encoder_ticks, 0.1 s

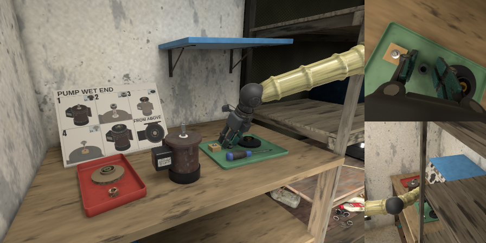R joints 114 41 53 92 84 52 57, 922 -279 34, 45 -3 -89, -7 -100 0, 45. Torso joints 527. Camera 392 316 365, 79 -54 -30, -57 -82 -3
3343,2520,2645,3093,3004,2639,2698,45,527

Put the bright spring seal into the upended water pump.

3343,2520,2645,3094,3003,2639,2699,5,527
